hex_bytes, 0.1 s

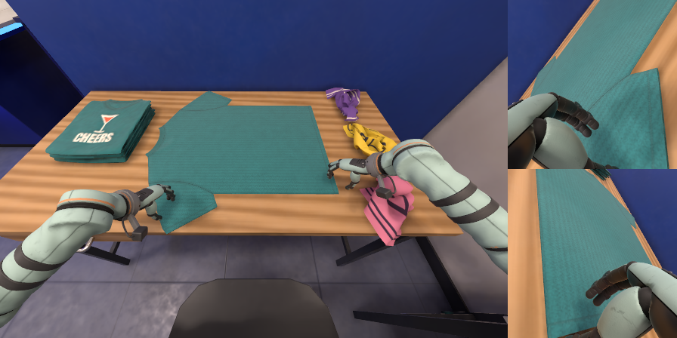R 268 470 305, 0 100 0, -68 0 73, 47, tips 13 9 105, 18 68 106, 4 69 106. L -251 468 215, 0 100 1, -27 1 -96, 47, tips 13 -9 105, 18 -68 106, 4 -69 106. Base. Head 0 45. Camera 1343, 0 80 60, 100 0 0

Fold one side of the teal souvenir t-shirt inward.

80F8358347FA80B7D87AB80784E7F98007D37FA8007F27FA83181283F7EE80D7F47A28067B07F980082D7FA8008197FA800800800800800
